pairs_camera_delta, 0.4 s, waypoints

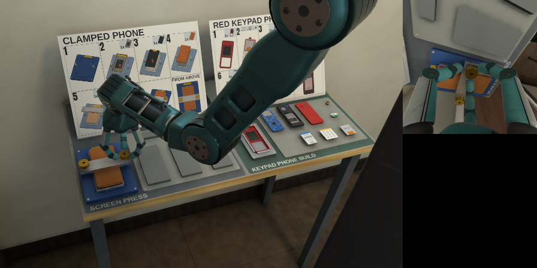R -211 46 1074, -4 79 61, 15 61 -78, 35, tips 0 -26 153, 23 13 152, -22 13 153. Base. Camera 818, 7 -74 -67

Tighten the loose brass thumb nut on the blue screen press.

position x=+0 y=+4 z=-1 rotation rx=+2.6 ry=-23.2 rz=-19.6 index index_x=+0 index_y=+0 index_z=+0 middle middle_x=+0 middle_y=+0 middle_z=+0 | base forward=+0 left=+0 turn_left=+0.0
